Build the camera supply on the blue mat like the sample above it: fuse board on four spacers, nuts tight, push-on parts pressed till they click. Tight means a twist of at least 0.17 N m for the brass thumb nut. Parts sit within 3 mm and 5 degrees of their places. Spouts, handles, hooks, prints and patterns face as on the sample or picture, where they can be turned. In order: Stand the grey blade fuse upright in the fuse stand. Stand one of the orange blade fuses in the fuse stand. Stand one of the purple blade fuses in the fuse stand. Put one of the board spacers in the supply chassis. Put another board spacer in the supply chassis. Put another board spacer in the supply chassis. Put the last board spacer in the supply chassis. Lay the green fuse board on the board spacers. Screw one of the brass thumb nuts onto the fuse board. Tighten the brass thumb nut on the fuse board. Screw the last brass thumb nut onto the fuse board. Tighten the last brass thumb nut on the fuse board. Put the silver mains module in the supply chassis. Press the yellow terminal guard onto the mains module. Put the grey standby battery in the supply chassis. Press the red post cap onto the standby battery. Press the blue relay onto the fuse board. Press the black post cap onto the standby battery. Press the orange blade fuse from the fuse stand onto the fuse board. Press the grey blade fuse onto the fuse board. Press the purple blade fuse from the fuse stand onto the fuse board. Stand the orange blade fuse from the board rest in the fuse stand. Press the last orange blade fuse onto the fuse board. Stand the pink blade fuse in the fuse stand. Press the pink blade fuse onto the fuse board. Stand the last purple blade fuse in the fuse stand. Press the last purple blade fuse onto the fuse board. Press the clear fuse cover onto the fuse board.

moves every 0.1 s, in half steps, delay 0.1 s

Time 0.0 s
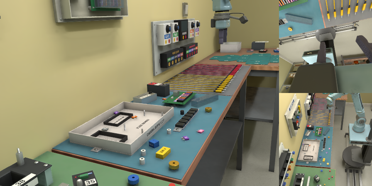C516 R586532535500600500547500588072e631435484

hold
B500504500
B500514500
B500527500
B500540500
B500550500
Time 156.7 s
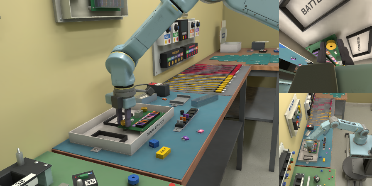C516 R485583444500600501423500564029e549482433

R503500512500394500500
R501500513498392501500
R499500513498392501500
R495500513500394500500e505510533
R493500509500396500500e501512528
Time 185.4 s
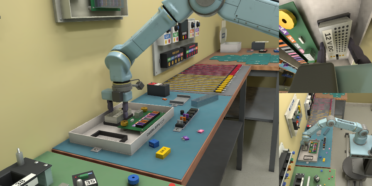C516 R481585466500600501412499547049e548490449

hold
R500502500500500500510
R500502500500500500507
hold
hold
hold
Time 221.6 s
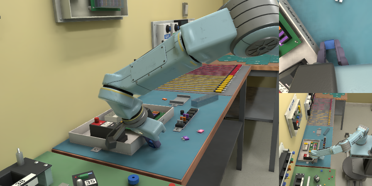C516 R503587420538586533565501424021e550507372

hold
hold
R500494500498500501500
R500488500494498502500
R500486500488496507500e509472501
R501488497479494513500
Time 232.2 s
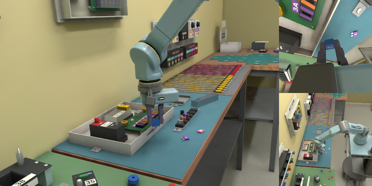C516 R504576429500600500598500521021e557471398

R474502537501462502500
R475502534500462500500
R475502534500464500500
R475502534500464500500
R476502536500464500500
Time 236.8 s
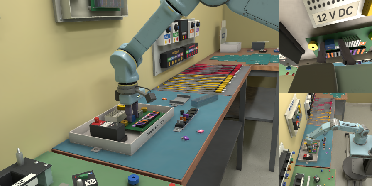C516 R487582452500600501547499588031e547483425

hold
R499496498
R498492496
R498484496
R499476498
R503466501
R510460504500500500491
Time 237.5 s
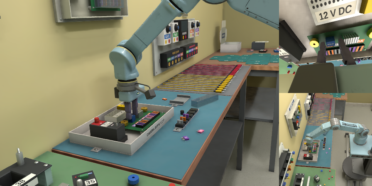C516 R487579452500600501547499588031e548481424

R538472519
R567488535
R584502545
R589508547
R589510547
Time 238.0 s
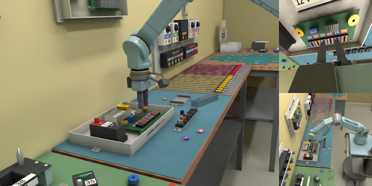C516 R500573458499600501547499588022e556470428

R589508547
R589510545499500498500
R587512546
R576518542
R559524532
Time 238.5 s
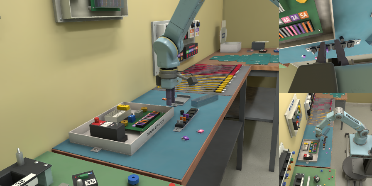C516 R525576471500600501547500588022e565462439

R536526518
R517522508
R505512502
hold
hold
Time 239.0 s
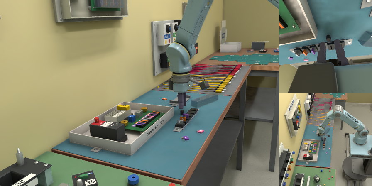C516 R534582476500600500547499588022e566462445

hold
R500522500
R500540500
R501532502
R502512504
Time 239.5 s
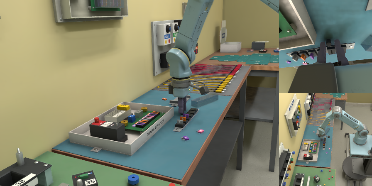C516 R534587476501600500547499588022e564465447

R501504502
hold
R500500500
R500498500500500500478
R500500500
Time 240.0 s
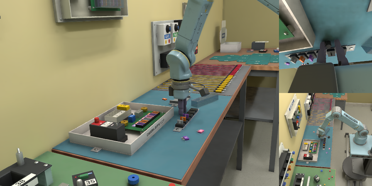C516 R534588476500600501547499588022e563466448

hold
hold
hold
hold
hold
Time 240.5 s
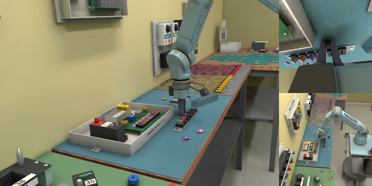C516 R534588476500600501547499588013e563466448

hold
R500488500
R497472497
R481454482
R461444464e507476445
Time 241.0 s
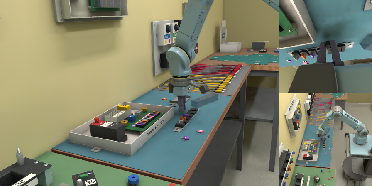C516 R533584476500600500547499588013e565465446

R443450446e496486434
R431464434e486498436
R424476428
R423484426
R422488424
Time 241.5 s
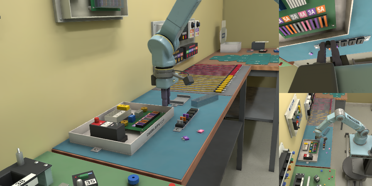C516 R516573459500600501547499588013e563462430

R422490424
R421492425
R421492427
R423492426
R424490428
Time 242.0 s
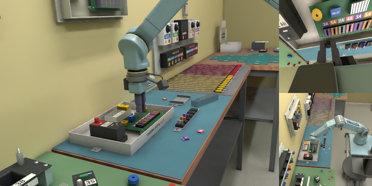C516 R494570439500600501547499588013e556469417

R431492434
R442496444
R460504462
R479510481
R492508492
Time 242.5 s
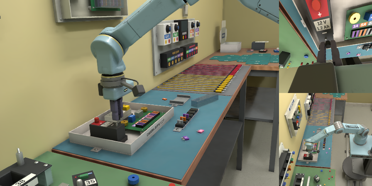C516 R479570424500600501547499588013e550480409

hold
R500500500
hold
hold
R501504502
R501510502
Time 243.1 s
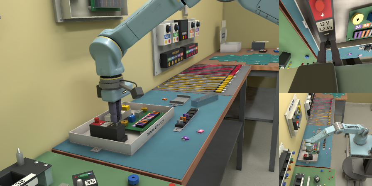C516 R478570423500600501547499588013e549481409

R500514500
R500516500
R500518500
R500520500
R500524500
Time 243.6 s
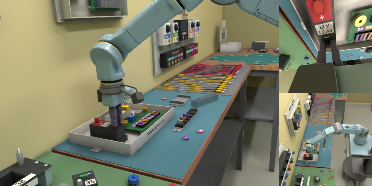C516 R478574424500600501547499588013e548483409

R502528499
R502530499
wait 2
R500514500
R500500500
R500496500
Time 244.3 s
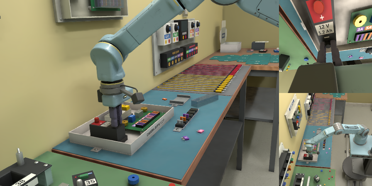C516 R478574424500600501547499588013e548483409

hold
hold
R500496500500500500510
R500496500500500500509
hold
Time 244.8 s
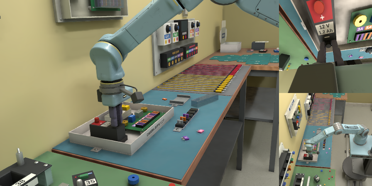C516 R478573423500600501547499588020e548483409

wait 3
R499500498
R498496496
R498486496
R499476498e507490491
R503470503500504500500
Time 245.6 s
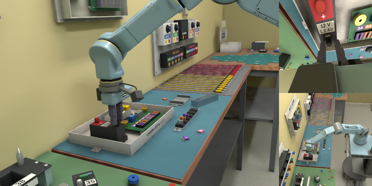C516 R478572423500600501547499588022e548482409

R509468507500512500506
R523478514500522500500
R535494522500530500500
R540504527500534500500
R542508528500536500500
